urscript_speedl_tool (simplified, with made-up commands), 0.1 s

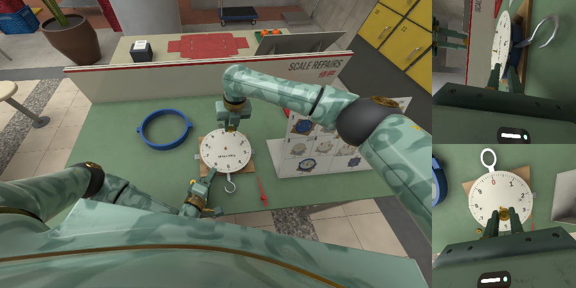R 56 476 368, 0 100 1, 99 0 11, 22. L -11 575 227, 41 24 88, -9 97 -23, 17. Base. Head 9 58. Camera 633, 0 85 53, 100 0 0

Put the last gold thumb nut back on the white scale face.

right: speedl(in_tool([0.000, 0.000, 0.000, 0.00, 0.00, 0.00]), a=5)
right: rq_move(255)
left: speedl(in_tool([-0.033, -0.056, -0.038, -0.97, 0.31, 0.15]), a=5)
left: rq_move(215)
set_base([0.000, 0.000, 0.00])
set_head([0.00, 0.00])
